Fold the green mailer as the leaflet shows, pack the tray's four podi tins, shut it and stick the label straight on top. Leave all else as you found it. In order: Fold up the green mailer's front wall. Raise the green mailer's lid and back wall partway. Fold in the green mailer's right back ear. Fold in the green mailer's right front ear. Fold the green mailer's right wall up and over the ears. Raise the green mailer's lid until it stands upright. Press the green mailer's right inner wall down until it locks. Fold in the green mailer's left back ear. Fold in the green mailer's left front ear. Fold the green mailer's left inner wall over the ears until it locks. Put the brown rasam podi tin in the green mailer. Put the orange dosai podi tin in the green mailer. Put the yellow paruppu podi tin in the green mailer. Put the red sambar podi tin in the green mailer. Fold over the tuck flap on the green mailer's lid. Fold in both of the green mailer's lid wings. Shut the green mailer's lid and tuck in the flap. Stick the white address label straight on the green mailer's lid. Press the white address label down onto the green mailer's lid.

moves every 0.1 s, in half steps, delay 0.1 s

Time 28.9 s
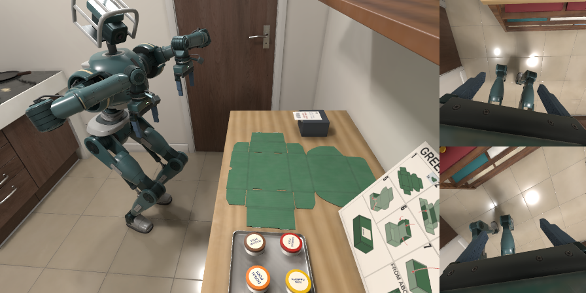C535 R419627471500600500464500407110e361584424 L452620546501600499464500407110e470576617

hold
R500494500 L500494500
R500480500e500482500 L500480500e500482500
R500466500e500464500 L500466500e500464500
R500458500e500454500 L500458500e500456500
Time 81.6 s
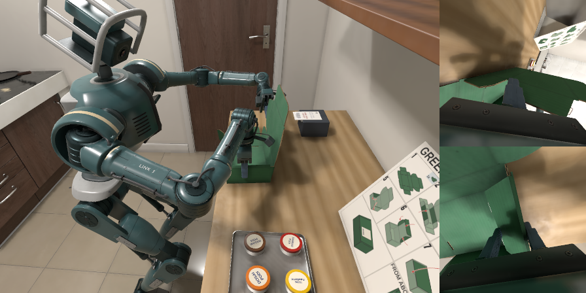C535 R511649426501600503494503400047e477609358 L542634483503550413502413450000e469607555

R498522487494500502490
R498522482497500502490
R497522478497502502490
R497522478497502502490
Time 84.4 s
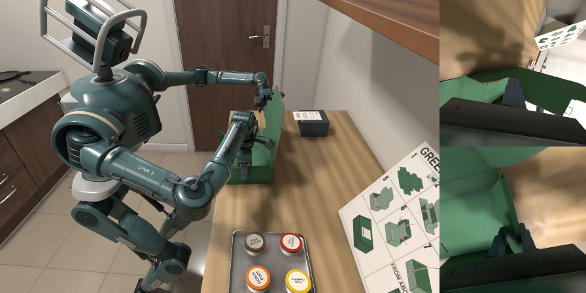C535 R511650422500600501494501400027e476609356 L540634483503550413502413450000e468607556

hold
R500496500
R500492500497502499490
hold
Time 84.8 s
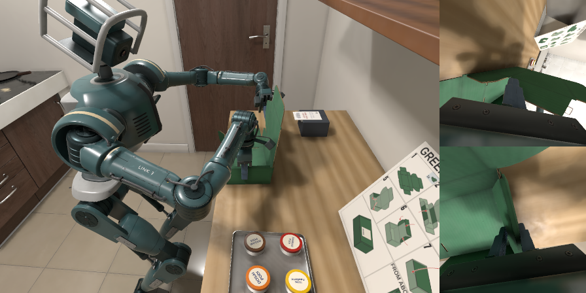C535 R511650422500600501494501400025e476609356 L540634483503550413502413450000e468607556

R501498502498500501490
R501500502500500500490
R501500502500500500490
hold
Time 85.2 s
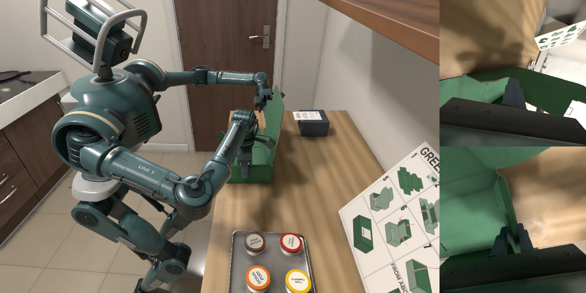C535 R511649422500600500494500400021e477608356 L540634483503550413502413450000e468607556

hold
R498500501500502500490
hold
R501500502500500500490
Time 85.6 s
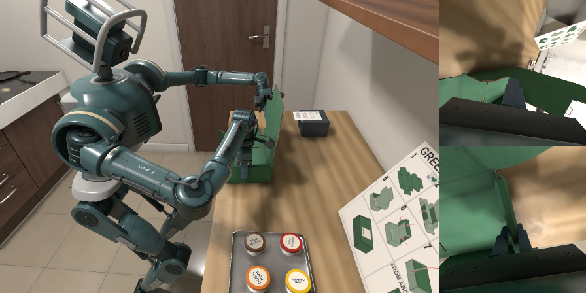C535 R511649422500600500493500400019e477608356 L540634483503550413502413450000e468607556

R501500502500500500491
R499498503500500500492
R499496503500500500492
R502492503500500500493e503488501
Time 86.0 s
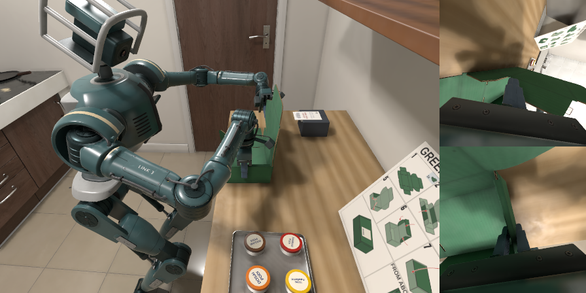C535 R511649422500600500493500400013e477608356 L540634483503550413502413450000e468607556

R502492503500500500494
R501494504502500499494 L497502495500500500500
R501498504502500499495
R502498506502500499495
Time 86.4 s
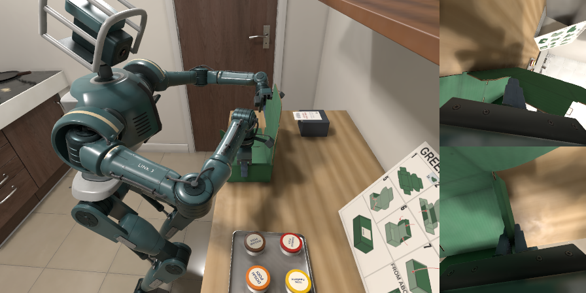C535 R511649421500600499493499400009e477607356 L540634483504550413502413450000e468607556

hold
hold
hold
hold
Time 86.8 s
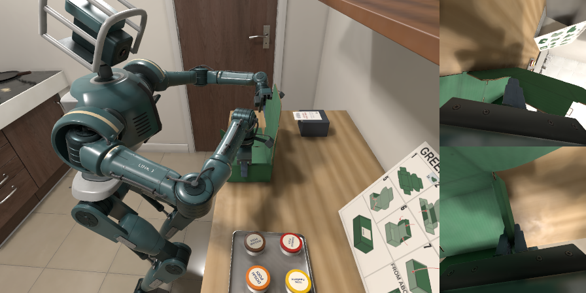C535 R511649422500600499493499400008e477607356 L540634483504550413502413450000e468607556

R502506503
R502514503
R499518503
R499520503
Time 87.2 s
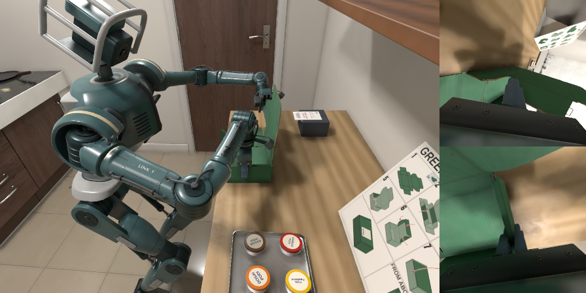C535 R511650422500600500493500400008e477607356 L540634483504550414503413450000e468607556

R499524503
R499530503
R499536503
R498542501
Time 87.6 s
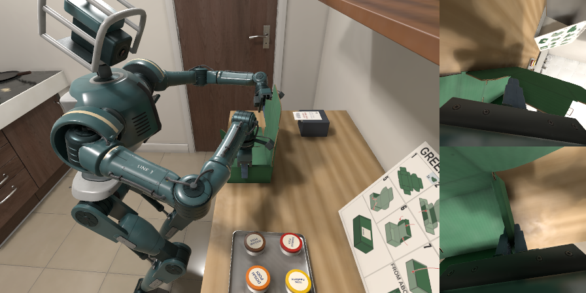C535 R511650422500600500493500400008e477608356 L540634483504550414502413450000e468607556

R498546501
R498548501
R497542502
hold
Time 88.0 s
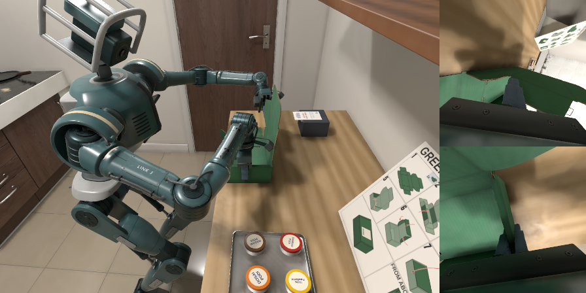C535 R511652422502600500493500400009e476609355 L540634483504550414502414450000e468607556

hold
R497542502
R497544502
R497544502
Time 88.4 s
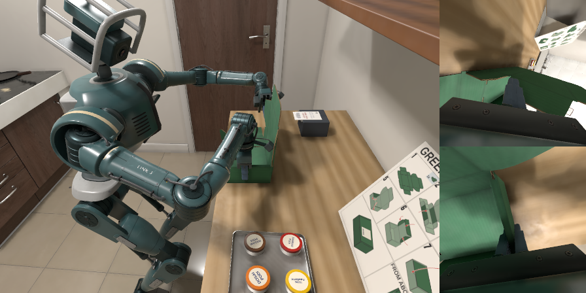C535 R511652422502600500493501400009e476609355 L540634483504550414502413450000e468607556

R497544502
hold
hold
hold
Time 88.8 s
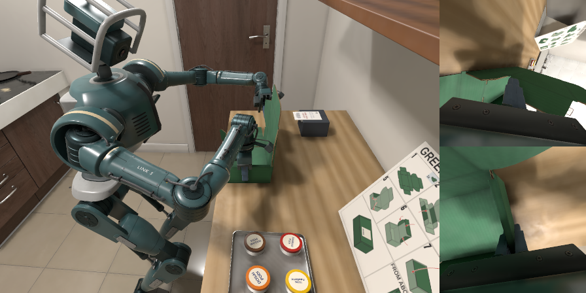C535 R511653422502600501493501400009e476609355 L540634483504550414502414450000e468607556

R497542502
R497544502
R497544502
R495544503
hold
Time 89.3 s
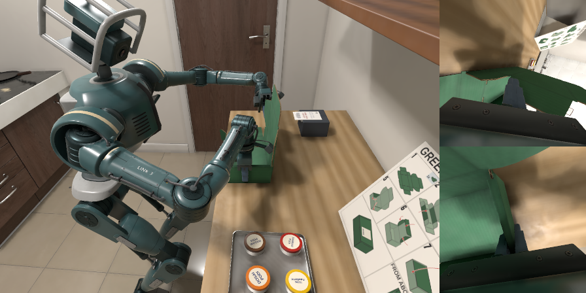C535 R511654422502600501493501400009e476610355 L540634483504550414502414450000e468607556

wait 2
R496540501
R495540496
R495542496
R494546494
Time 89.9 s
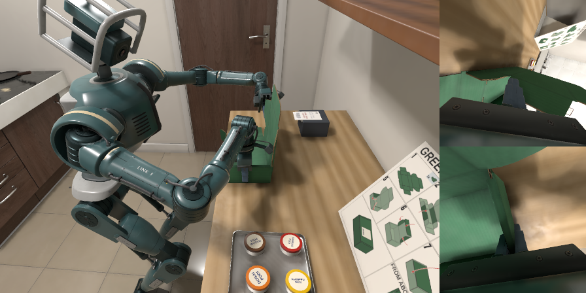C535 R511655422502600501493501400009e476610355 L540634483504550414502413450000e468607556

R496548493
R494546492
R496542493
hold
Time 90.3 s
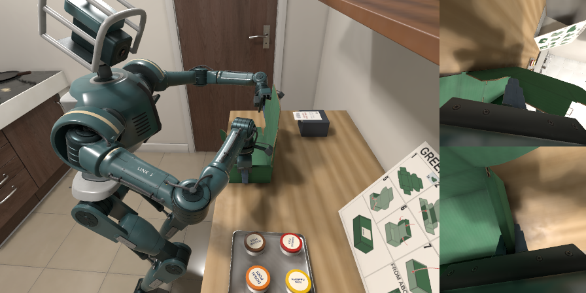C535 R511656422502600501493501400009e475611355 L540634483504550413502413450000e468607556

hold
R498526497498500504505
R499514498
R500504500498500504500 L501502497
R500496500498500504510
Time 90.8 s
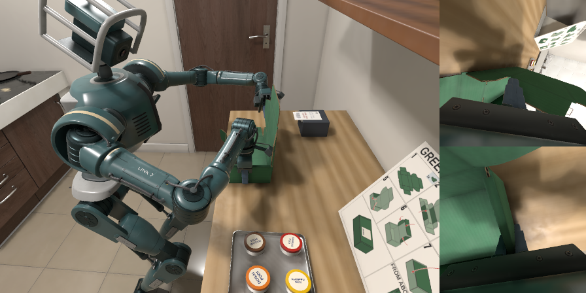C535 R511657421501600501493501400009e475611355 L540634483504550413502413450000e468607556

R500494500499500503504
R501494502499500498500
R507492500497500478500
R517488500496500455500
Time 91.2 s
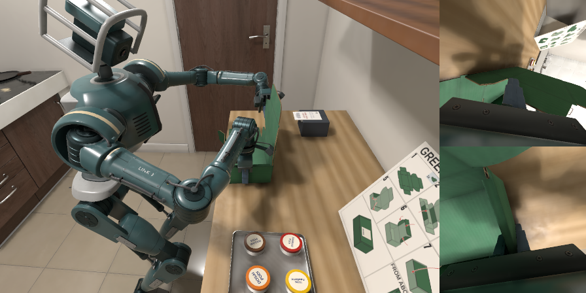C535 R511656421501600500493500400014e476610355 L540634483503550413502413450000e468607556

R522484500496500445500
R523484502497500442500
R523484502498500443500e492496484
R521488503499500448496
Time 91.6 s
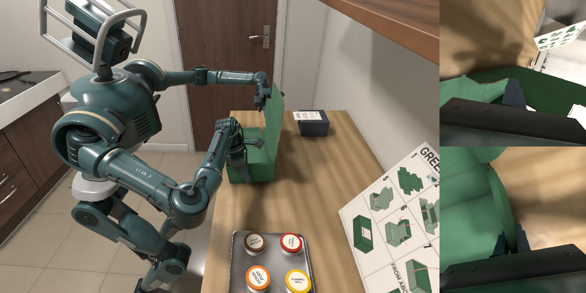C535 R515653421536593497493499400015e474610351 L540634483504550413502413450000e468607556

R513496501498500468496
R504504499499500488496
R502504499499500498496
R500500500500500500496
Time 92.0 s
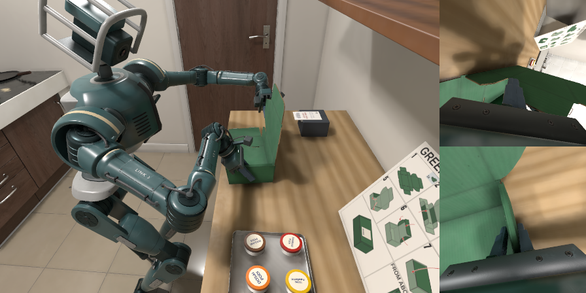C535 R518652421557582496494500400018e472610349 L540634483503550413502413450000e468607556

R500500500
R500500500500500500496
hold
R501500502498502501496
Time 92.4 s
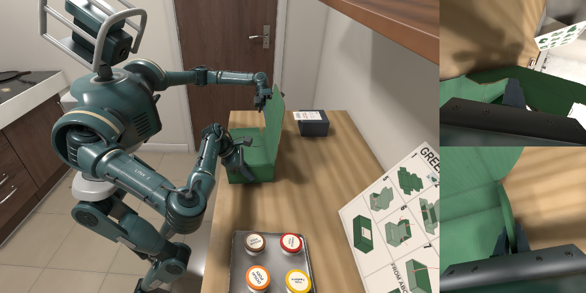C535 R518652421557582497494501400014e472610349 L540634483503550413502413450000e468607556

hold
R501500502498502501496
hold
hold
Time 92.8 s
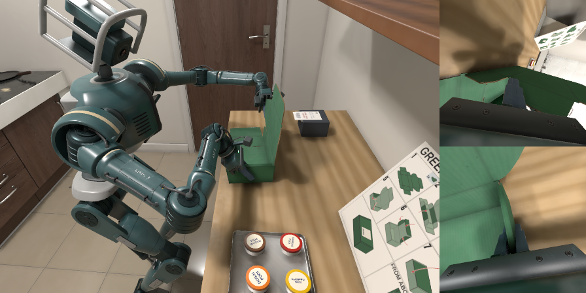C535 R518652421557582497494500400011e472610349 L540634483504550413502413450000e468607556

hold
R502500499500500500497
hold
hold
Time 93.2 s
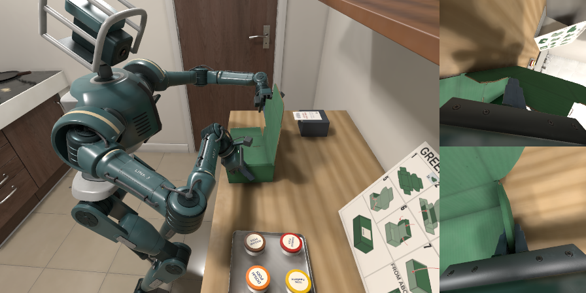C535 R518652421557582497494501400010e472610349 L540634483504550413502413450000e468607556

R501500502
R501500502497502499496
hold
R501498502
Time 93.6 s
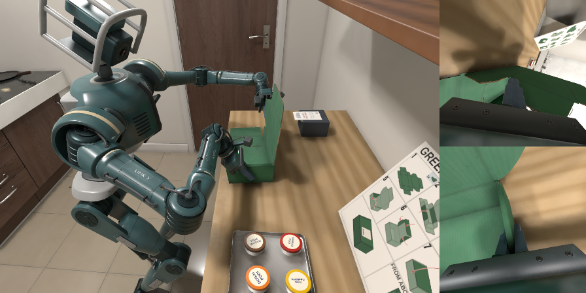C535 R518652421557582497495500400009e472610349 L540634483504550413502413450000e468607556

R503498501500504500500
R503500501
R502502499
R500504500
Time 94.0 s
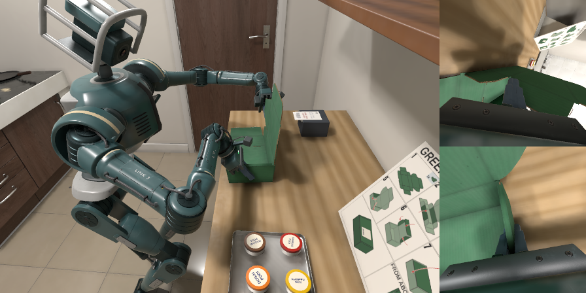C535 R518652421557582497495500400009e472610349 L540634483504550413502413450000e468607556

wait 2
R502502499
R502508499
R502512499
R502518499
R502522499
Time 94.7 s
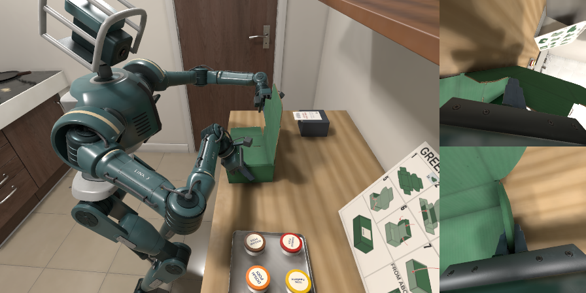C535 R518653421557582498495501400009e472611349 L540634483504550413502413450000e468607556

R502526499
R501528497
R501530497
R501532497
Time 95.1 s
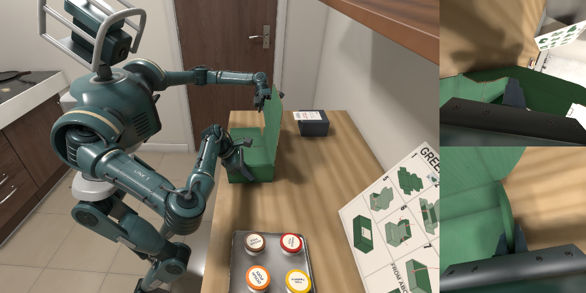C535 R518653421558582498495501400009e472611349 L540634483504550413502413450000e468607556

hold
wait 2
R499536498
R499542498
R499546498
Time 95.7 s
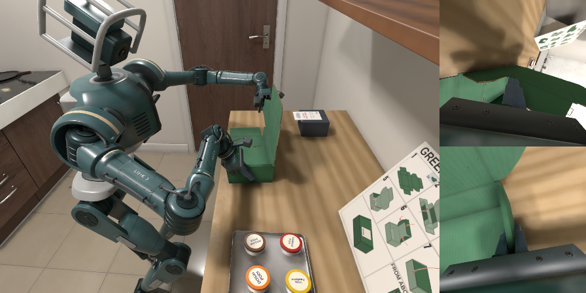C535 R518653421558581498495501400009e472611349 L540634483504550413502413450000e468607556

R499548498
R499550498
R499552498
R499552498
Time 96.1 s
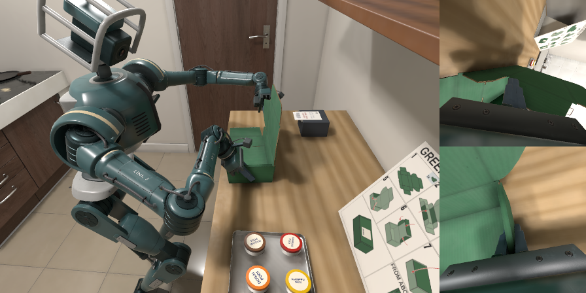C535 R518653421558581498495501400009e472612349 L540634483504550413502413450000e468607556

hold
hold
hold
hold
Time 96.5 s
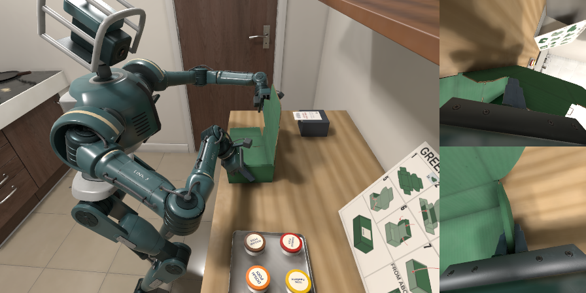C535 R518654421558581498495501400009e472612349 L540634483504550413502413450000e468607556

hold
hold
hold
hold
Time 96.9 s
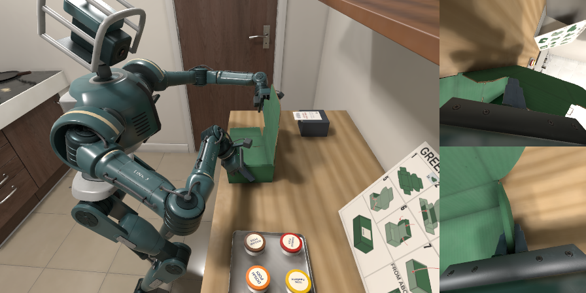C535 R518654421558581498495501400009e472612349 L540634483504550413502413450000e468607556

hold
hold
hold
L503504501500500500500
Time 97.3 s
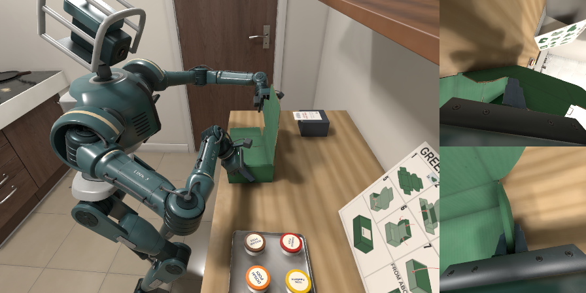C535 R518654421558581498495501400009e472612349 L540634483504550413502413450000e468607556

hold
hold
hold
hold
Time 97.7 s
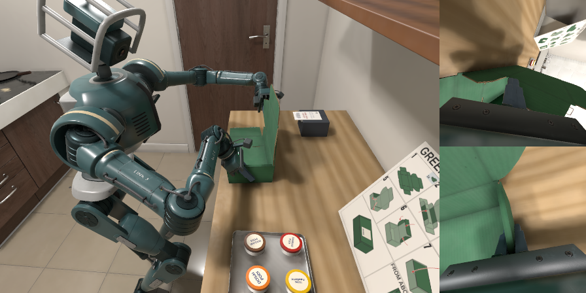C535 R518654421558581498494501400009e472612349 L540634483504550413502413450000e468607556

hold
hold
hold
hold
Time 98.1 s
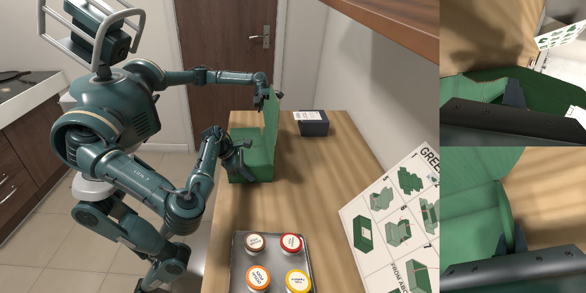C535 R518654421558582498494501400009e472612349 L540634483504550413502413450000e468607556

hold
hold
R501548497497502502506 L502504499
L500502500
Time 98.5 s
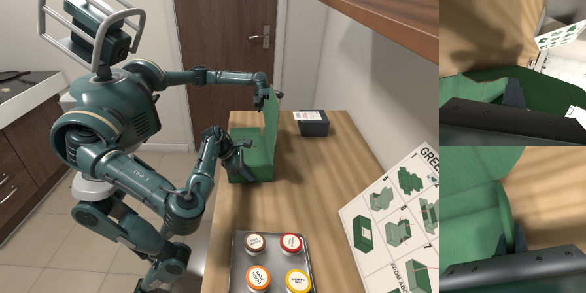C535 R518654421558582498494501400009e472612349 L540634483504550413502413450000e468607556

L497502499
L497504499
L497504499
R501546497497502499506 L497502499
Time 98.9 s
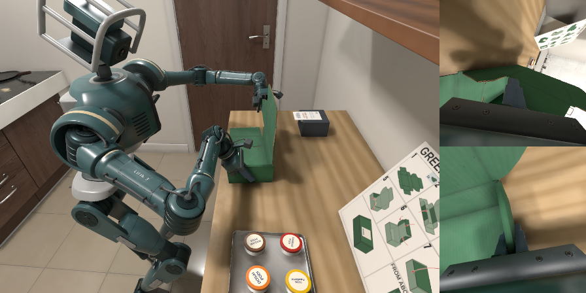C535 R518654421557582498495501400010e472612349 L539634483504550413502413450000e467607557

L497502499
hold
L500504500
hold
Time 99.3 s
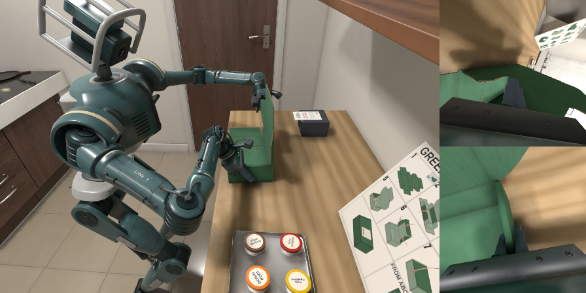C535 R518655422556583498495501400010e472612349 L538634483504550413502413450000e466607557

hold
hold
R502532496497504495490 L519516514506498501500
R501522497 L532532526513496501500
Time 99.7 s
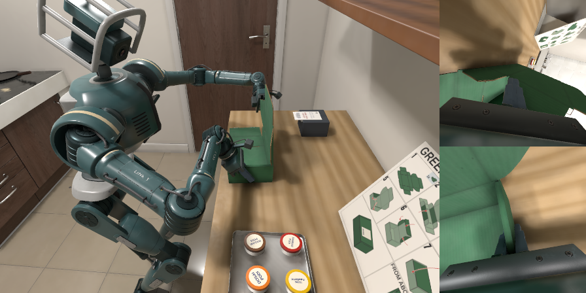C535 R518655422555583498495501400010e472612349 L538634483504550414502413450000e466607558

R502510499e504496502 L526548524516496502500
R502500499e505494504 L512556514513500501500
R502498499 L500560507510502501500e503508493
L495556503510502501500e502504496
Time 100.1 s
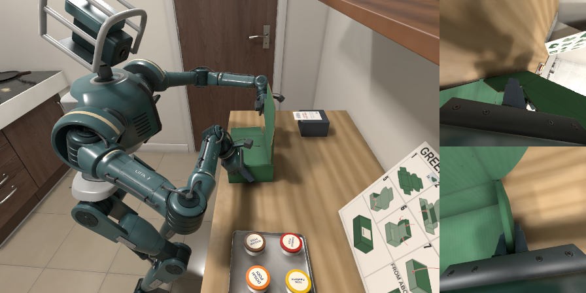C535 R518654421556583497494501400009e472611349 L542644488505558419503419442000e468608555

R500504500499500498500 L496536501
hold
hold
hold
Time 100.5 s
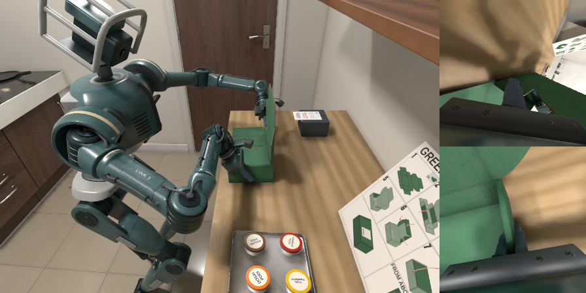C535 R518654421555583496493500400009e473611350 L541650488504561421503421439000e469609555

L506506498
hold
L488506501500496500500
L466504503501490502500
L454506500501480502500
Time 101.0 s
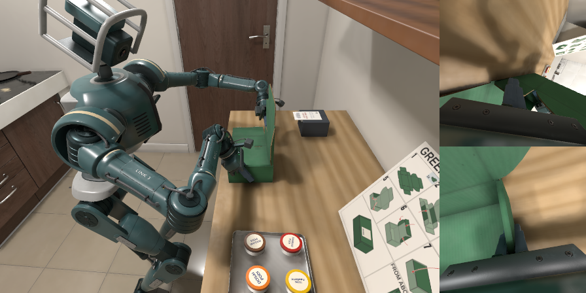C535 R517654421555584496493500400009e473611350 L541650488505561421503421439000e468609555

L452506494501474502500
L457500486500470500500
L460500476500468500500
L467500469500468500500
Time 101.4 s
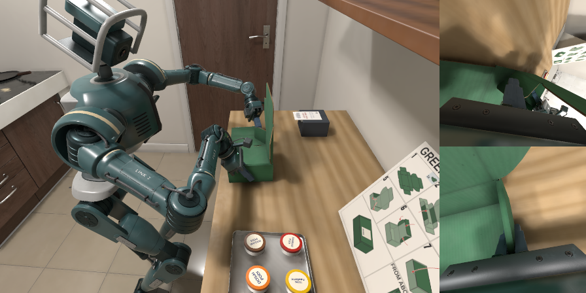C535 R518654422557582497495500400009e472611349 L532651487519562424515421440000e457606565

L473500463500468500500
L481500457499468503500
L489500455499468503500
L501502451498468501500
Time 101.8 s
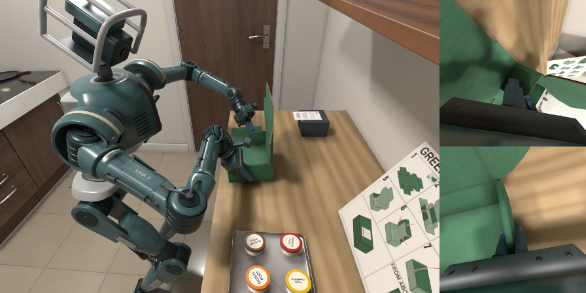C535 R518654422557582497495500400009e472611349 L526651479537562431529422445000e453603568

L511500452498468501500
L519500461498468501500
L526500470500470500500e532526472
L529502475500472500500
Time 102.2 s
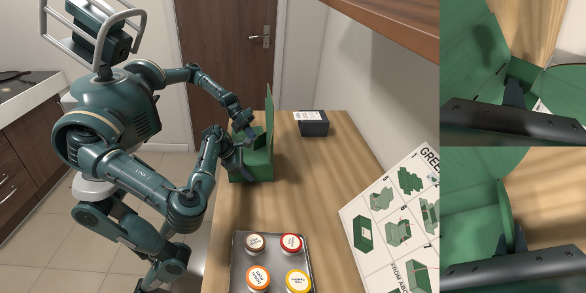C535 R518654422557582497494500400009e472611349 L528650470552562440541421454000e458606564

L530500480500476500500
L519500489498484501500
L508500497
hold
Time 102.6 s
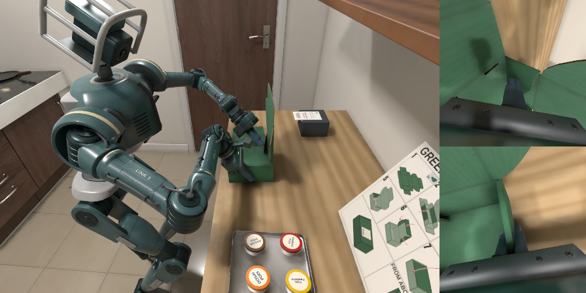C535 R518654421557582496493500400009e473611350 L533650466561561450548421461000e464611558

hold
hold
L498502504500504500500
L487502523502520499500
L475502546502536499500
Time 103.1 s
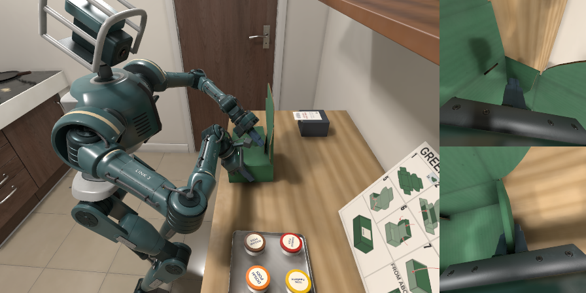C535 R518654421557582496493500400009e473611350 L533650466561561449547421461000e463611559

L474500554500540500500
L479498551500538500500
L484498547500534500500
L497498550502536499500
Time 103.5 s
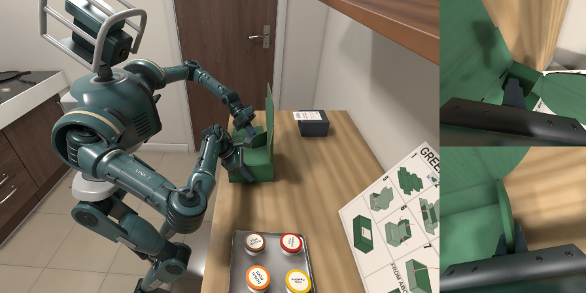C535 R518654422557582496493500400009e473611349 L528651476545562436536422449000e456601567

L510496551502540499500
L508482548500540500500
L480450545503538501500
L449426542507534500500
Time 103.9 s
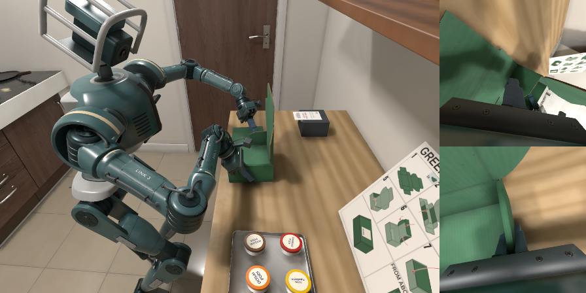C535 R518654422557582497494500400009e473611349 L528649486526563426521422441000e453601568

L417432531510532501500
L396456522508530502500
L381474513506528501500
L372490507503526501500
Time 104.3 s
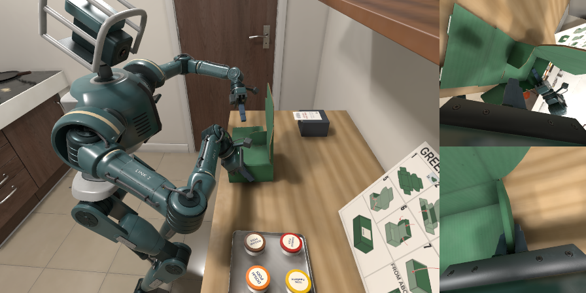C535 R518654422557582497494500400009e472611349 L513636493508567426507425434000e444595573

L373500501501524502500
L386514495501522502500
L426546480
L466572467
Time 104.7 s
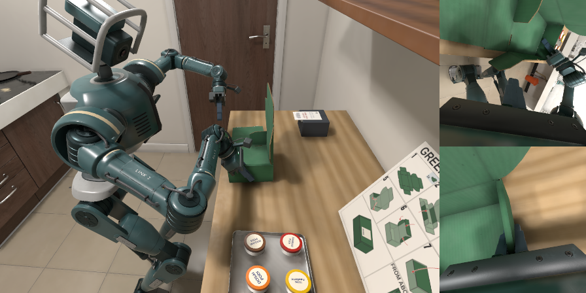C535 R518654422557582497494500400009e472611349 L487635494495568427495427432000e429590577

L492578462501492502500
L502564467500488500500
L501536480500492500500
hold
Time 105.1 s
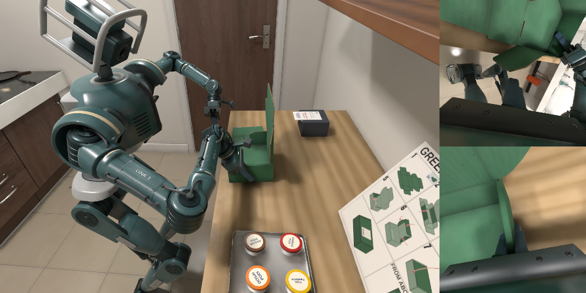C535 R518654422557582497494500400009e473611349 L483650487497568427497426432000e432593577

hold
hold
L502500499
hold
L519498504500494500500
